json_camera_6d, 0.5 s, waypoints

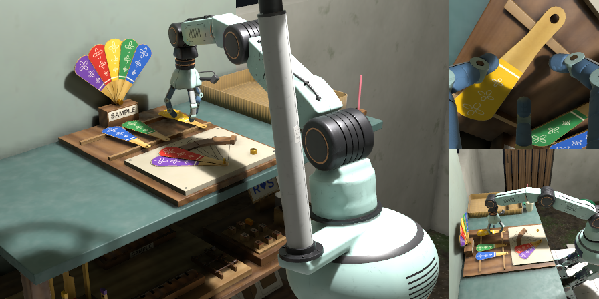R -118 -111 2022, 1 92 39, -60 32 -73, 60, tips 0 -39 147, 33 19 146, -33 19 147. Base. Camera 773, -1 -92 -40
{"arm": {"position": [-0.118, -0.111, 2.022], "rotation": [0.800, 0.228, -0.555, -0.600, 0.318, -0.734], "gripper": 0.060, "thumb": [0.000, -0.039, 0.147], "index": [0.033, 0.019, 0.146], "middle": [-0.033, 0.019, 0.147]}, "base": [0.000, 0.000, 0.000]}

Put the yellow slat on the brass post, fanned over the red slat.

{"arm": {"position": [-0.120, -0.111, 2.034], "rotation": [0.796, 0.241, -0.555, -0.605, 0.323, -0.727], "gripper": 0.060, "thumb": [0.000, -0.038, 0.147], "index": [0.033, 0.019, 0.146], "middle": [-0.033, 0.019, 0.147]}, "base": [0.000, 0.000, 0.000]}
